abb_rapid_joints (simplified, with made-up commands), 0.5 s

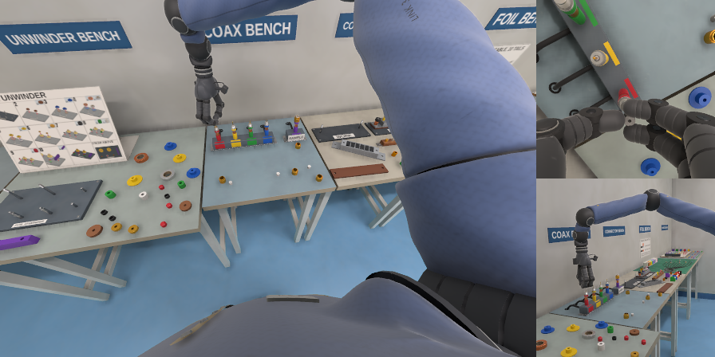R joints 115 6 -116 79 -71 32 15, 839 87 136, -5 4 -100, -84 54 7, 0, tips 0 -12 159, 15 6 160, -15 9 160. Torso joints 553. Base. Camera 133 -16 565, 63 -12 -77, -18 -98 0
MoveAbsJ [115.1,6.3,-115.9,79.1,-71.1,32.0,14.7], v10, fine, tool0;
g_MoveTo 0.0;
Set_thumb [0.0,-12.3,158.6];
Set_index [15.2,6.5,160.1];
Set_middle [-15.2,8.5,160.3];
Set_torso [553.5];
Set_base [0.0,0.0,0.0];

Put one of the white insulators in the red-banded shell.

MoveAbsJ [114.3,6.4,-116.1,79.2,-70.7,31.2,14.8], v30, fine, tool0;
g_MoveTo 0.5;
Set_thumb [0.0,-10.5,158.0];
Set_index [15.2,4.8,159.5];
Set_middle [-15.2,6.8,159.6];
Set_base [-0.1,0.0,0.0];
